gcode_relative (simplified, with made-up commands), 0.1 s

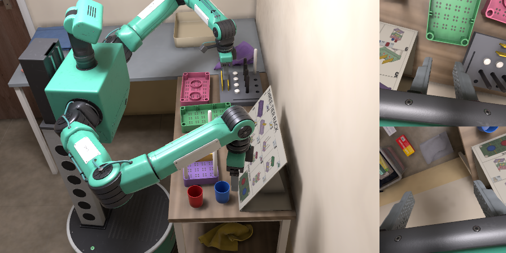R 636 -396 339, -1 0 -100, 6 100 0, 88. L 550 211 270, 0 -1 -100, -20 98 -1, 32. Base. Camera 677 -1195 1269, -15 72 -67, 99 15 -7

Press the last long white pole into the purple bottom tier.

T2 G91 G1 X7.5 Y22.4 Z-2.7
